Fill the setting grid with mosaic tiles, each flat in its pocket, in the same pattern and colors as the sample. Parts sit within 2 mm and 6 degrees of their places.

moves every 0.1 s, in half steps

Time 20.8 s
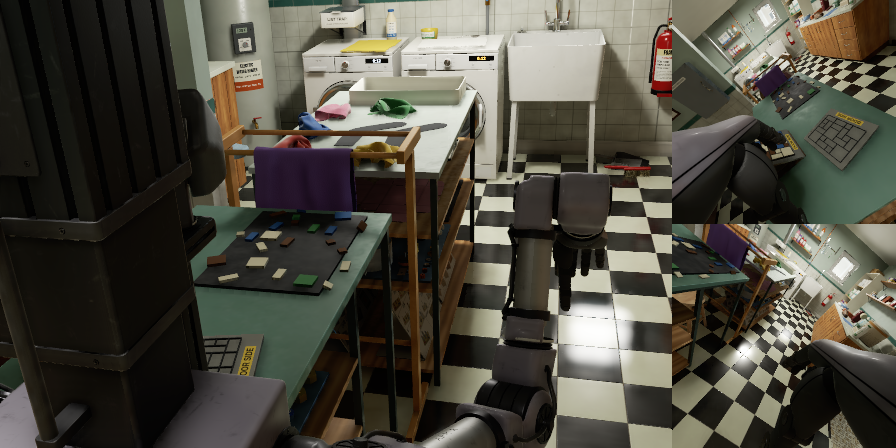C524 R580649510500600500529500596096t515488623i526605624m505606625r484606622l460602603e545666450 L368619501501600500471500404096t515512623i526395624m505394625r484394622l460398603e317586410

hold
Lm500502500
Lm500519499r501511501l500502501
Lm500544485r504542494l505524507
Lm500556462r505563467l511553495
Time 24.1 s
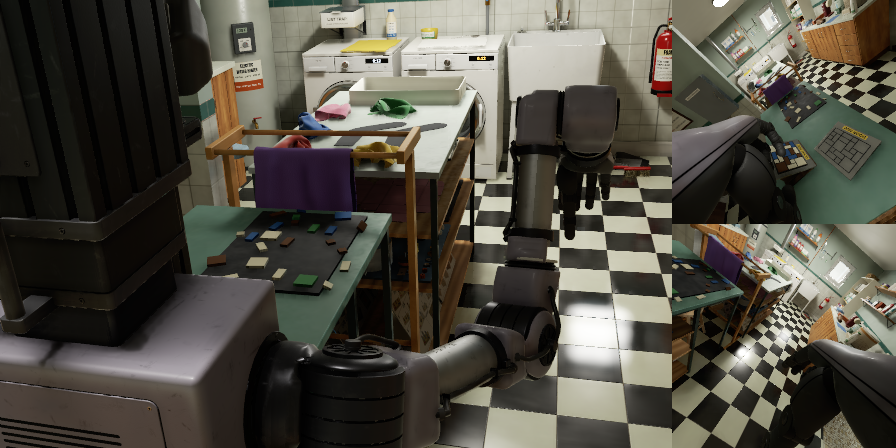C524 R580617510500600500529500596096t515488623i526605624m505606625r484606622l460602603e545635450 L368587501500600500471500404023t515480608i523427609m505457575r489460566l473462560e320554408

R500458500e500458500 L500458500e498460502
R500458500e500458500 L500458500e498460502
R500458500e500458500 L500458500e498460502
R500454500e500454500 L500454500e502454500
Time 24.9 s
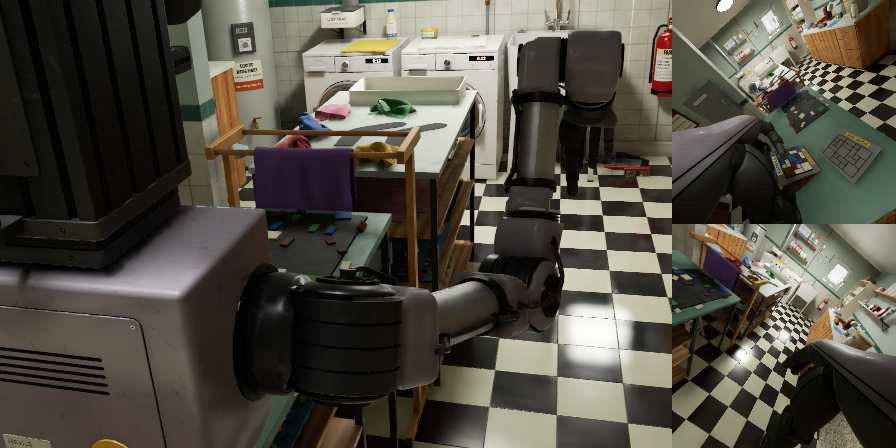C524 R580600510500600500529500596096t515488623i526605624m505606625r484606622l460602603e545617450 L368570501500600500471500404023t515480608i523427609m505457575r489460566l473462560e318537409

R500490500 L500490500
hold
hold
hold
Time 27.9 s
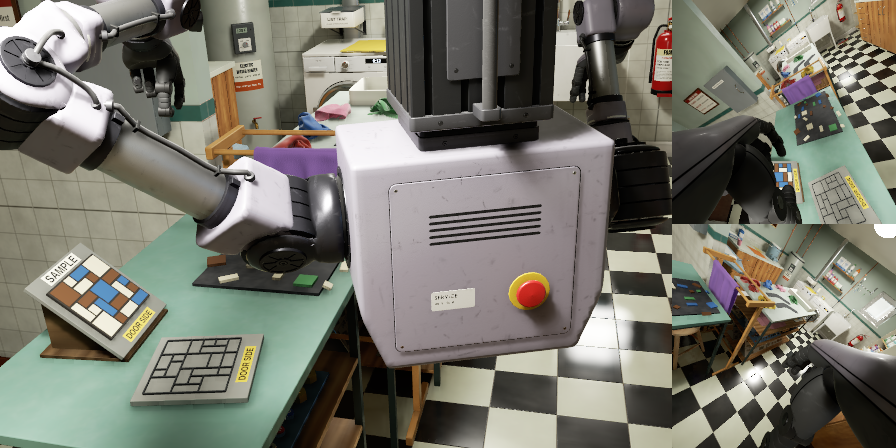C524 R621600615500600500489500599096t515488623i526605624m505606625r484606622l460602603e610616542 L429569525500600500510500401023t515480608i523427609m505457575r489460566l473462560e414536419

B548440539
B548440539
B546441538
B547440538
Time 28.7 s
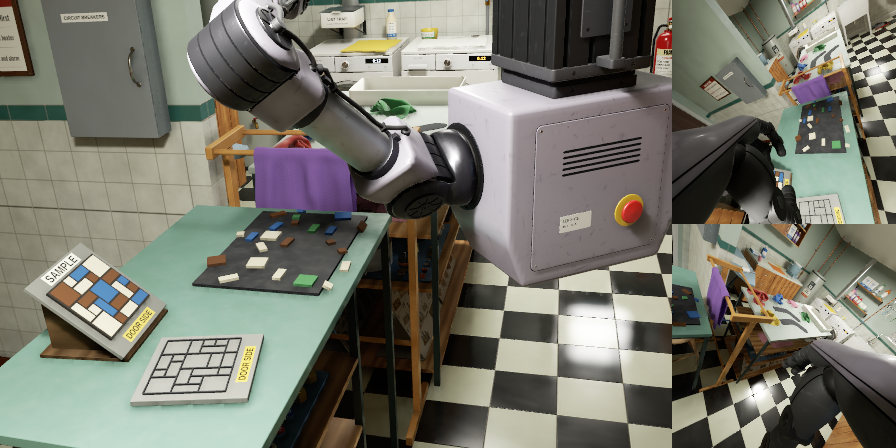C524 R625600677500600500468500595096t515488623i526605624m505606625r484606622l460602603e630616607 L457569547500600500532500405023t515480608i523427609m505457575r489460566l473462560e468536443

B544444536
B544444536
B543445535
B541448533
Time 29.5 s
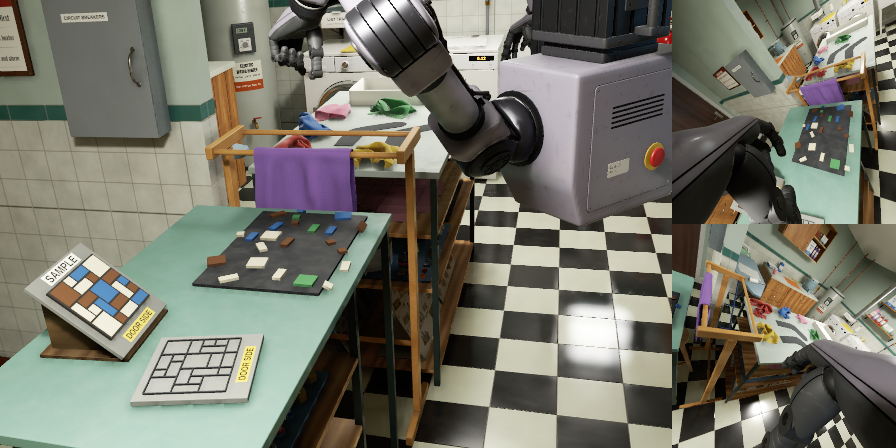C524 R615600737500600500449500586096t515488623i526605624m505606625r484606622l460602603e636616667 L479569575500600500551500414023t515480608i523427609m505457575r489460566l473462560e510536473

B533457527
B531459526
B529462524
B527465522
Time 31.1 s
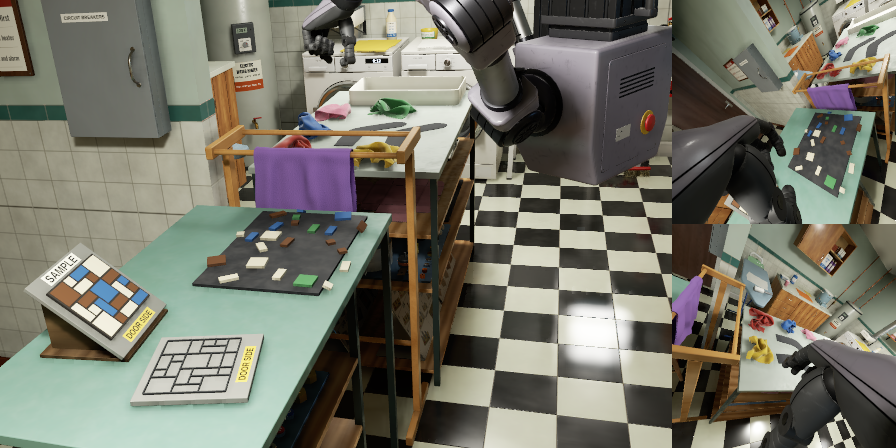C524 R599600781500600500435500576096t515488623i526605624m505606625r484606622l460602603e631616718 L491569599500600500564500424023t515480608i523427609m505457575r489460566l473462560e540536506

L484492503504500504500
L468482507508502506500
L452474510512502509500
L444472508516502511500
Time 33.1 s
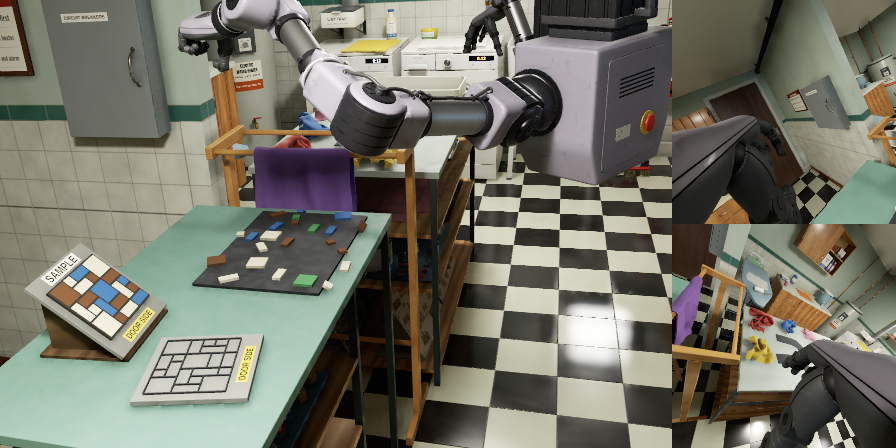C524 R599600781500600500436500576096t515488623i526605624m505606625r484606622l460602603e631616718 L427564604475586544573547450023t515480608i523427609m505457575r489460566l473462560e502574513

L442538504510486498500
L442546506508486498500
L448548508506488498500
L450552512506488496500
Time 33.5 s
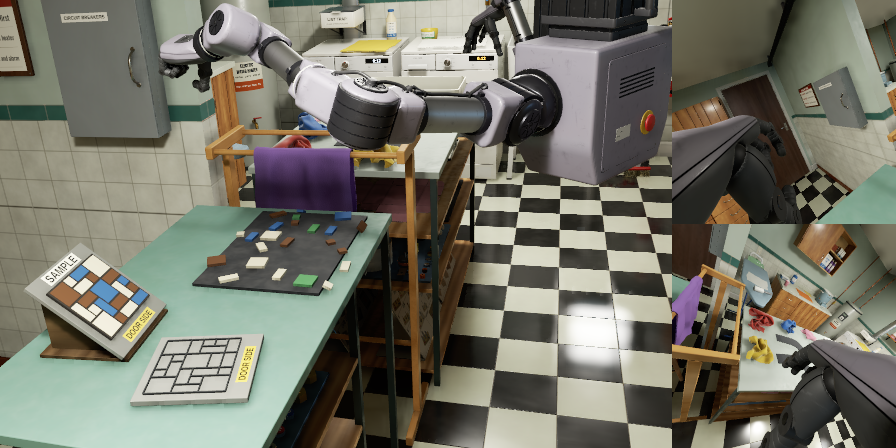C524 R599600781500600500436500576096t515488623i526605624m505606625r484606622l460602603e630616718 L415574605473584547579547460023t515480608i523427609m505457575r489460566l473462560e501573515

L453558514506486496500
L455562516506486494500
L461566518504486494500
L465566520502488494500
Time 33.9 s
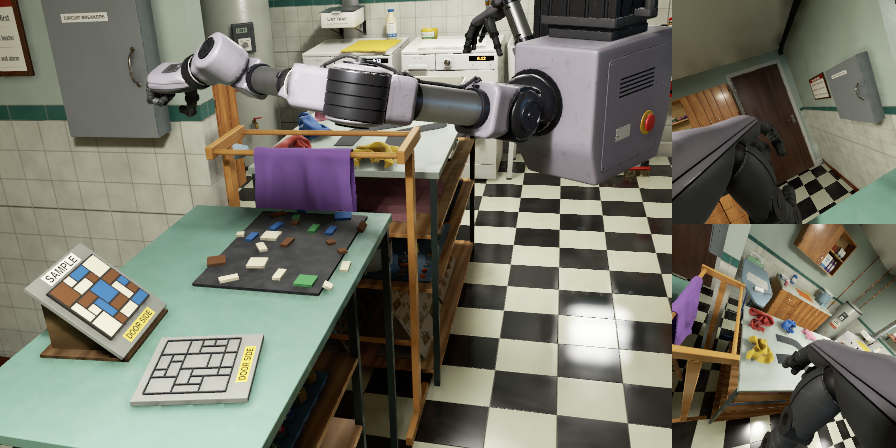C524 R599600781500600500435500576096t515488623i526605624m505606625r484606622l460602603e630616718 L406588609472584546584545470023t515480608i523427609m505457575r489460566l473462560e499566520

L471572523502488492500
L473576527502488492500
L479580529500488492500
L483582533498488490500
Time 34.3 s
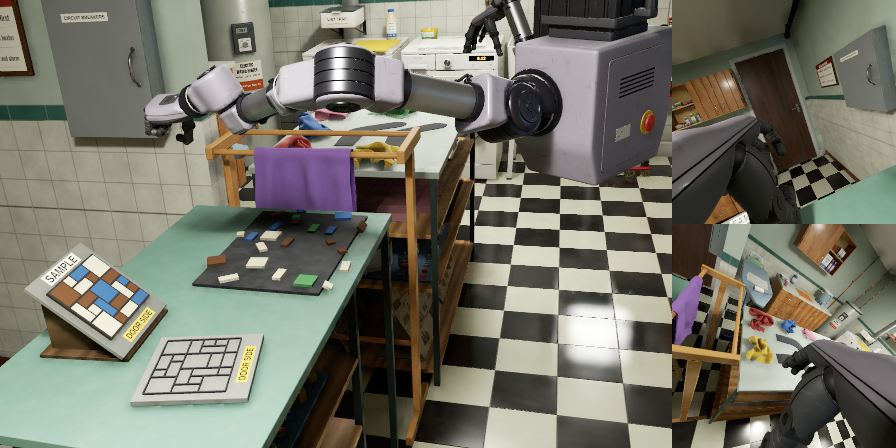C524 R599600781500600500436500576096t515488623i526605624m505606625r484606622l460602603e630616718 L401605614473586544589539477023t515480608i523427609m505457575r489460566l473462560e495562530

L489580534498490490500
L494584538498490490500
L502582540496490490500
L506584544495492488500
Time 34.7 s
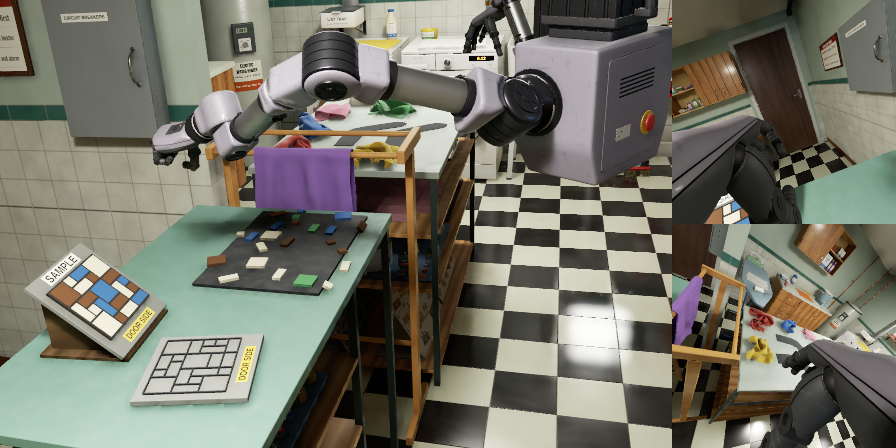C524 R599600781500600500436500576096t515488623i526605624m505606625r484606622l460602603e630616718 L400621621476589539593533482023t515480608i523427609m505457575r489460566l473462560e490559544

L510582546493492488500
L516584547491492488500
L522580551492494490500
L526580553492496490500
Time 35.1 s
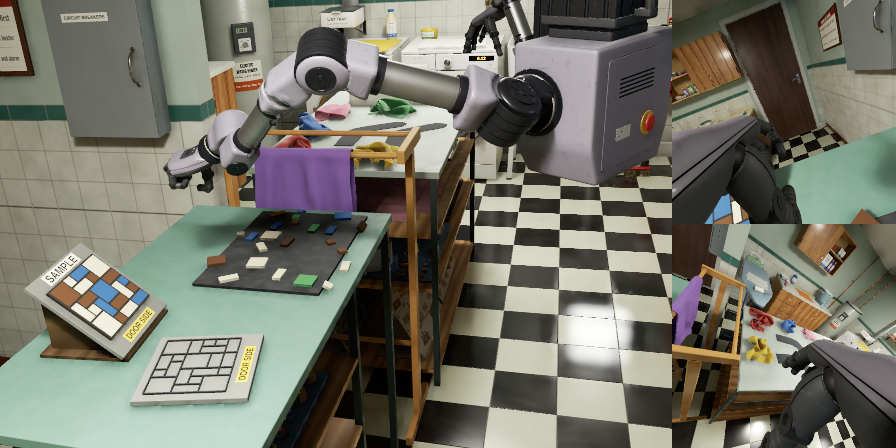C524 R599600781500600500436500576096t515488623i526605624m505606625r484606622l460602603e630616718 L403638631482592533596524486023t515480608i523427609m505457575r489460566l473462560e487560561

L532578555490496490500
L538574554490496490500
L544572556490498490500
L549570558488500493500
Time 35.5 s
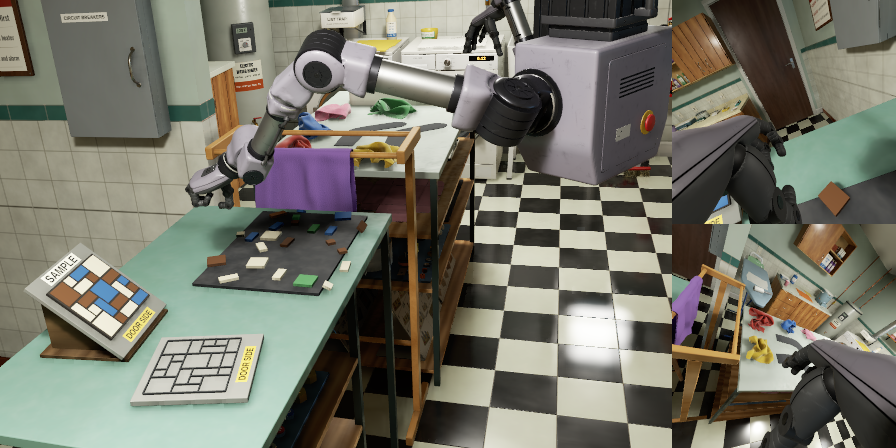C524 R599600781500600500436500576096t515488623i526605624m505606625r484606622l460602603e630616718 L413657644489596525598515486023t515480608i523427609m505457575r489460566l473462560e486563579

L546558552488500495500
L527530527494500496500
L506508506
L500500500
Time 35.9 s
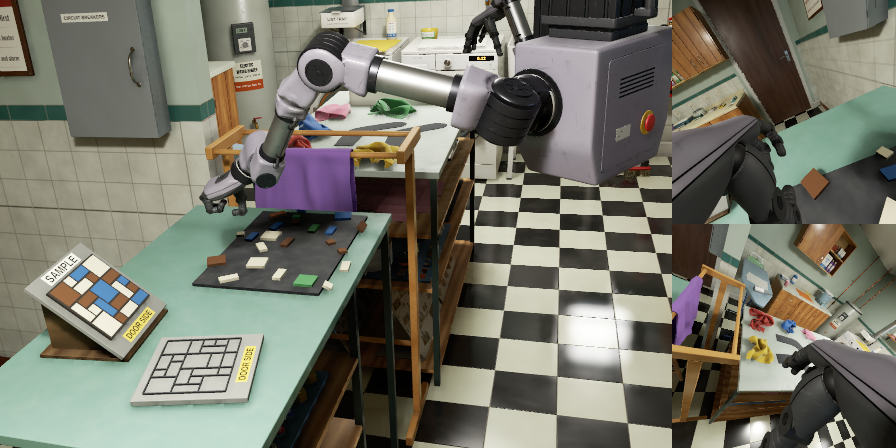C524 R599600781500600500435500576096t515488623i526605624m505606625r484606622l460602603e630616718 L417663649491597521598512486023t515480608i523427609m505457575r489460566l473462560e488565589

hold
hold
hold
L500500490
L499500472496498504500
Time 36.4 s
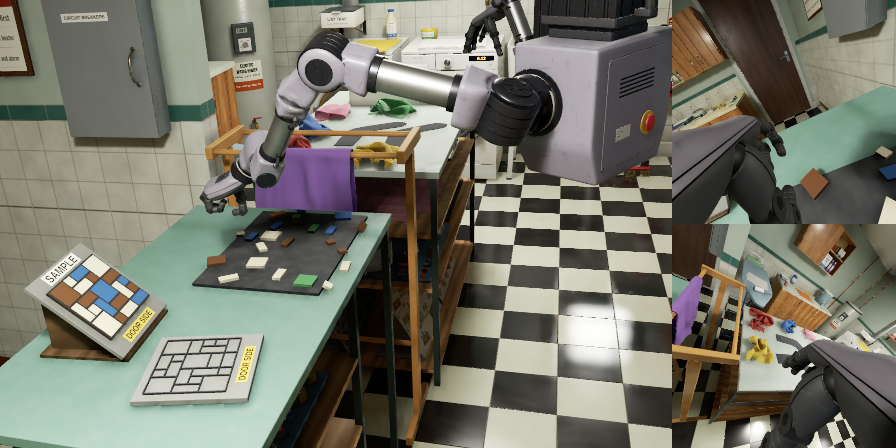C524 R599600781500600500436500576096t515488623i526605624m505606625r484606622l460602603e631616718 L418663649491597521598512485023t515480608i523427609m505457575r489460566l473462560e487565588

L502500448492496508500
L509500426491496512500
L522500411489496514500
L536496408489496516500
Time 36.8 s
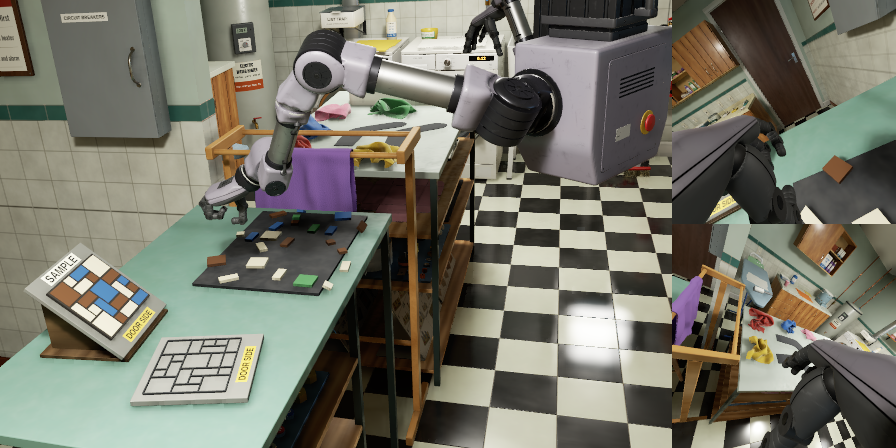C524 R599600781500600500435500576096t515488623i526605624m505606625r484606622l460602603e631616718 L420663634482597514597520487023t515480608i523427609m505457575r489460566l473462560e486563576

L552490416491498518500
L567482431493500518500
L578472447495502518500
L580460461499502518500
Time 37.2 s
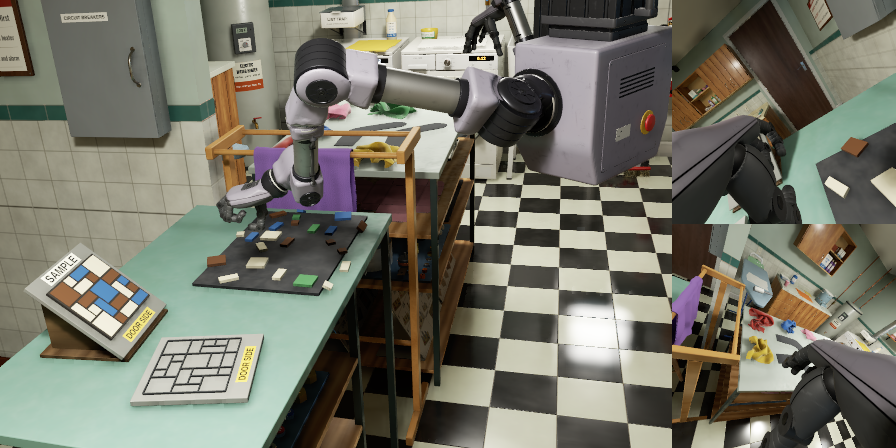C524 R599600781500600500436500576096t515488623i526605624m505606625r484606622l460602603e631616718 L433659618469595509594532486023t515480608i523427609m505457575r489460566l473462560e486565553

L579454473503500518500
L571452483507500516500
L558456492507500512500
L542466494506498510500
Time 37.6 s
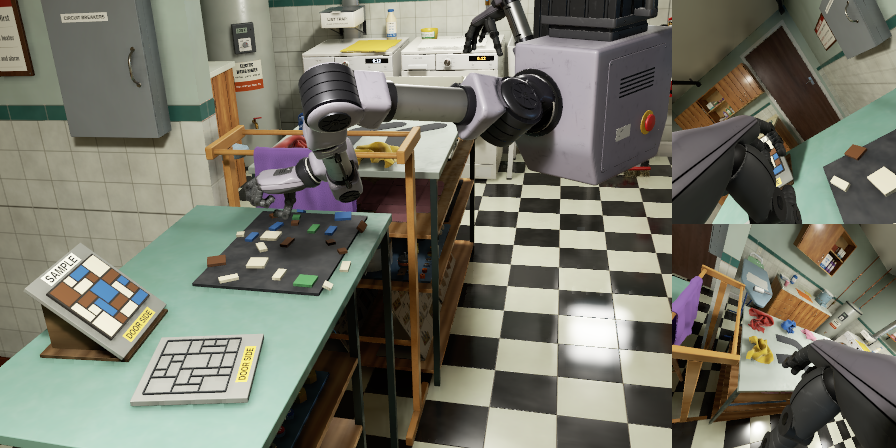C524 R599600781500600500435500576096t515488623i526605624m505606625r484606622l460602603e631616718 L448648614458590512589543487023t515480608i523427609m505457575r489460566l473462560e489571536

L522482497
L508494498
hold
hold
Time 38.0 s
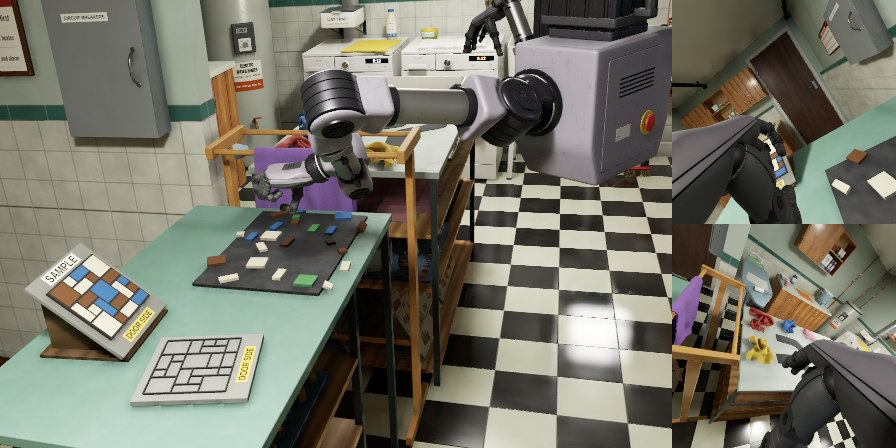C524 R599600781500600500436500576096t515488623i526605624m505606625r484606622l460602603e631616718 L450646614456589513588546489023t515480608i523427609m505457575r489460566l473462560e490573534

hold
L498500500
L494496498500500502500
L486490493502498504500
L477486487502496504500
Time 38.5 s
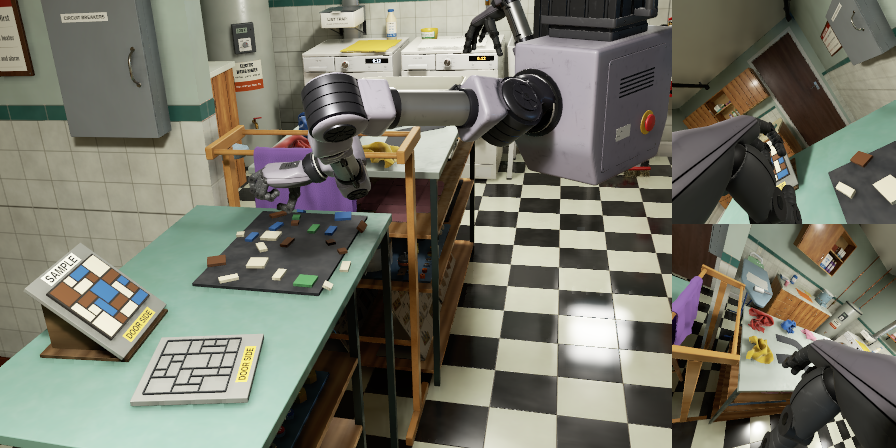C524 R599600781500600500435500576096t515488623i526605624m505606625r484606622l460602603e631616718 L448645613454588513588547490023t515480608i523427609m505457575r489460566l473462560e490574532

L471480481502494506500
L463476476502492508500
L457476468504492510500
L452474462504490510500
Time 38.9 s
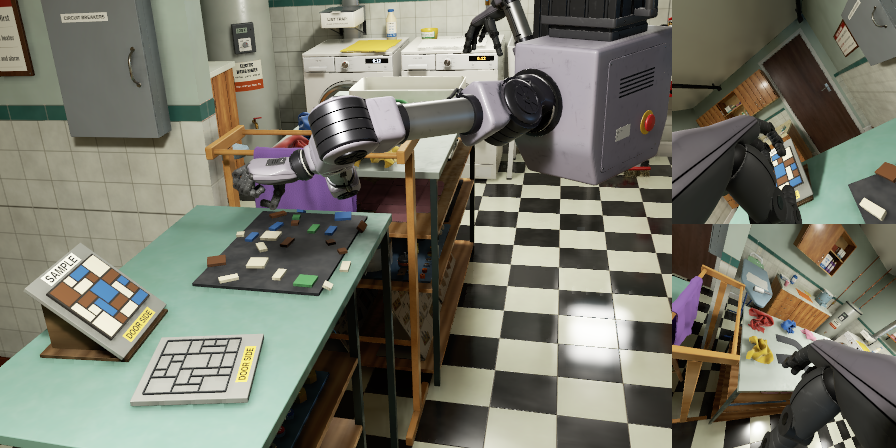C524 R599600781500600500435500576096t515488623i526605624m505606625r484606622l460602603e631616718 L440640607449585512585552496023t515480608i523427609m505457575r489460566l473462560e493581524

L452478456504488510500
L450480452504486510500
L452490448502484508500
L452496444502482506500
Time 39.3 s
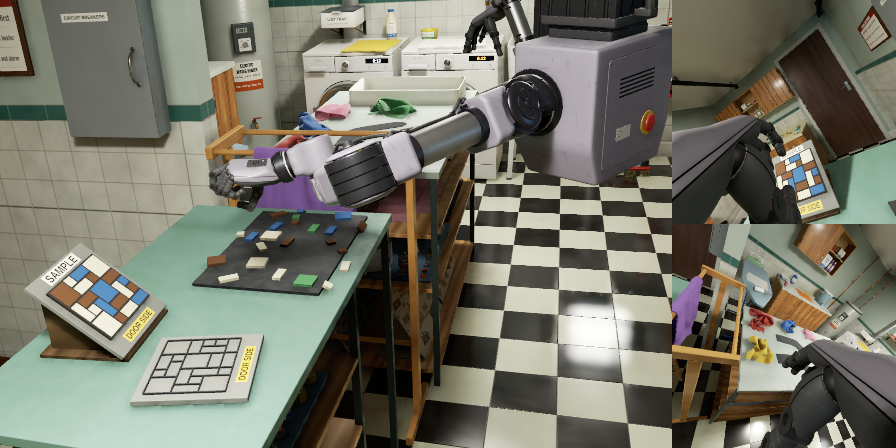C524 R599600781500600500436500576096t515488623i526605624m505606625r484606622l460602603e631616718 L429636596443582508582556506023t515480608i523427609m505457575r489460566l473462560e499597516

L458506448502484504500
L464520453504484502500e536618500
L470530463502486498500e531616517
L475540475502486496500
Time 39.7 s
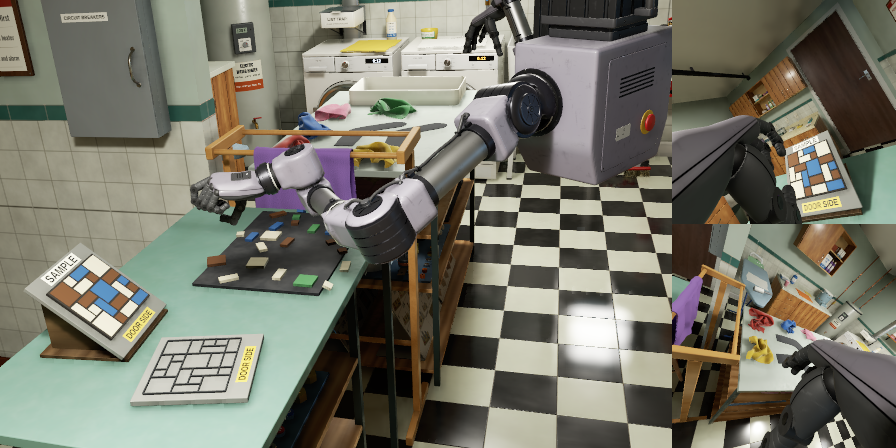C524 R599600781500600500436500576096t515488623i526605624m505606625r484606622l460602603e631616718 L421641587444583503582555516023t515480608i523427609m505457575r489460566l473462560e506621515

L482550491502490492500
L488560509501492488500
L495562526501496488500
L504562548501500486500
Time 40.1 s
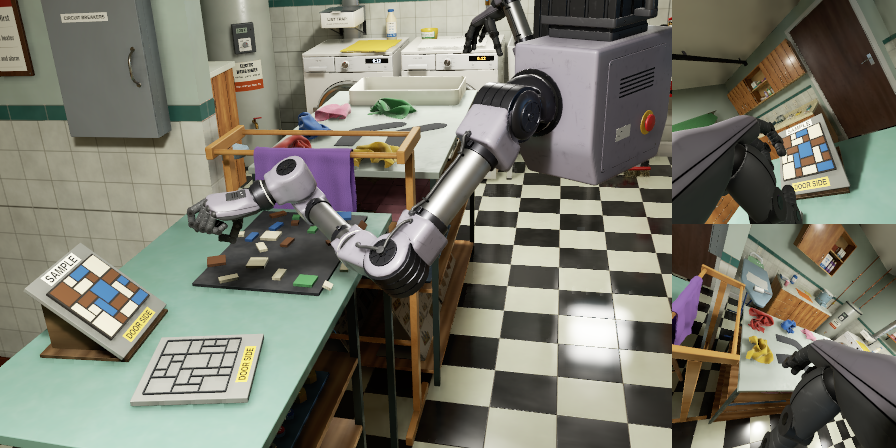C524 R599600781500600500436500576096t515488623i526605624m505606625r484606622l460602603e630616718 L420654591452588502586547520023t515480608i523427609m505457575r489460566l473462560e512645530

L509558564499504484500
L513552580499508484500
L518546591499510484500
L522536599499512486500
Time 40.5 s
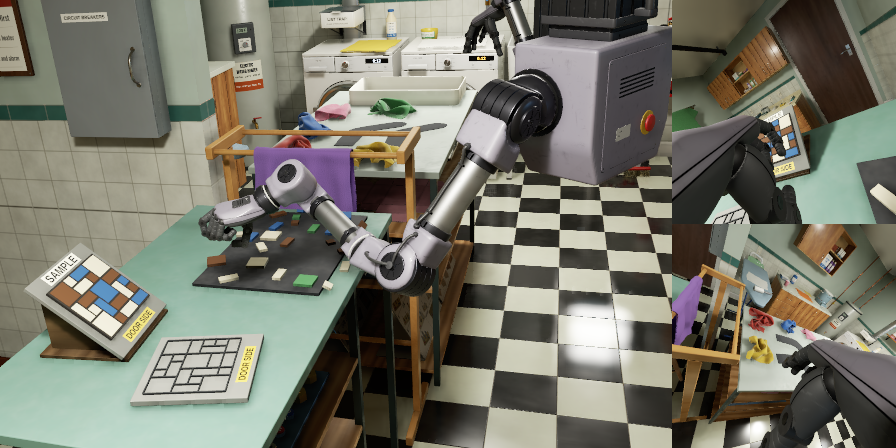C524 R599600781500600500436500576096t515488623i526605624m505606625r484606622l460602603e630616718 L424665609463593505592536515023t515480608i523427609m505457575r489460566l473462560e518659554

L524526601499514488500
L526518599499516488500
L526510591500516490500
L526504583502516492500
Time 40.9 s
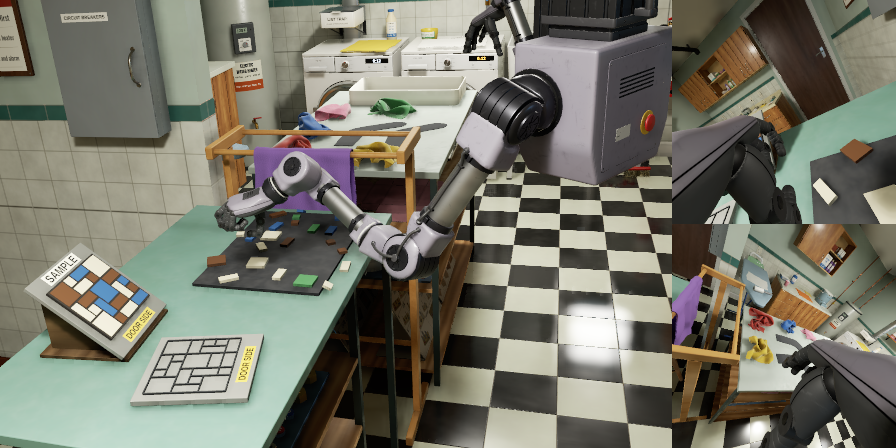C524 R599600781500600500436500576096t515488623i526605624m505606625r484606622l460602603e630616718 L430668630472596508596528503023t515480608i523427609m505457575r489460566l473462560e523663576

L525500575502514494500
L521498559500510496500
L516498545500508498500
L511498526500506498500
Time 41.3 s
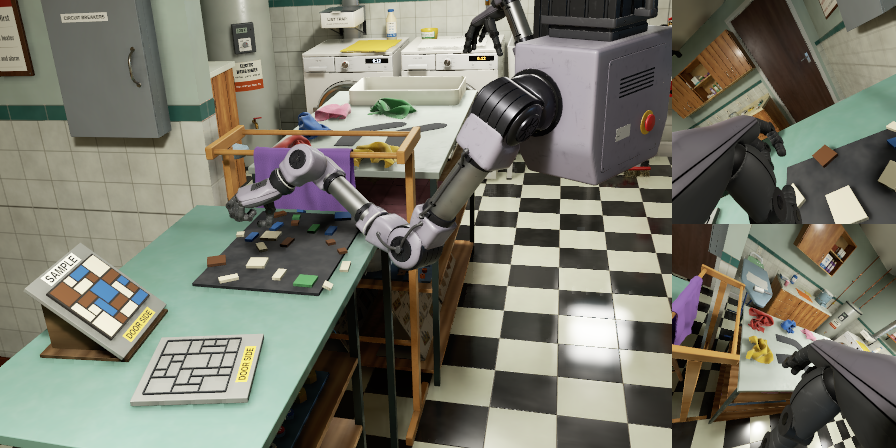C524 R599600781500600500436500576096t515488623i526605624m505606625r484606622l460602603e631616718 L434668642475596510597526496023t515480608i523427609m505457575r489460566l473462560e526663588

L505498512
hold
hold
L500502502
L503512518498502496500
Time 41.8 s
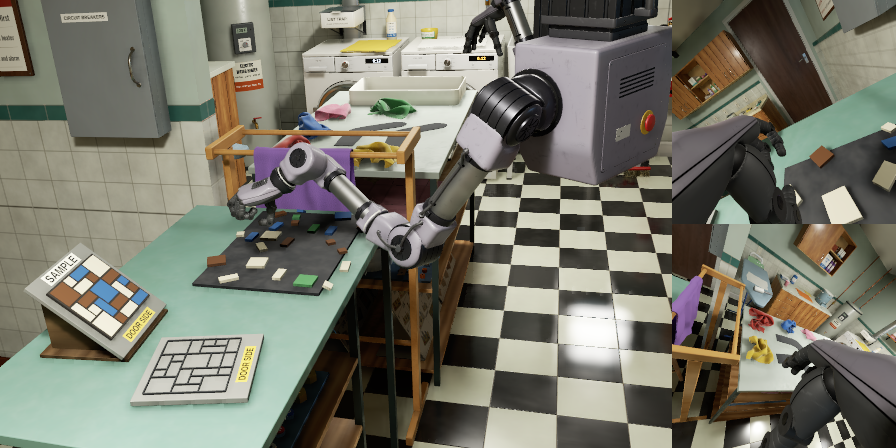C524 R599600781500600500435500576096t515488623i526605624m505606625r484606622l460602603e631616718 L434668643475596510597525495023t515480608i523427609m505457575r489460566l473462560e527663589

L508524536498504490500
L514534555495506486500
L521538571493508484500
L529538579493510484500
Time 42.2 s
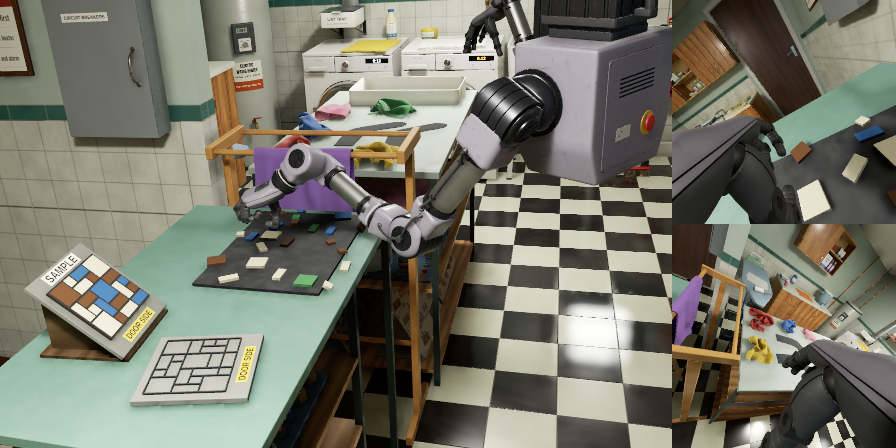C524 R599600781500600500436500576096t515488623i526605624m505606625r484606622l460602603e630616718 L438675654485599508598516490023t515480608i523427609m505457575r489460566l473462560e528660599

L536536583491512484500
L542534582491514484500
L546528582491514484500
L541520564493512488500
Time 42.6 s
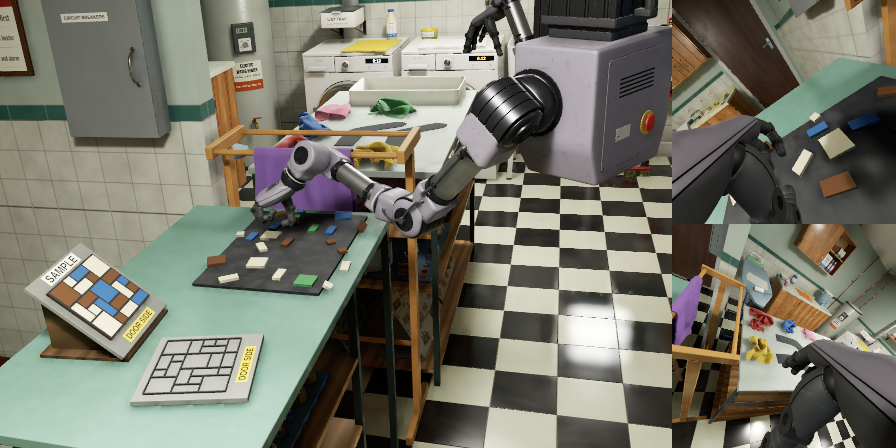C524 R599600781500600500436500576096t515488623i526605624m505606625r484606622l460602603e630616718 L447682672497600502598503480023t515480608i523427609m505457575r489460566l473462560e532654613

L530514545496508494500
L517516523498504496500
L504518508500502498500
L498512500
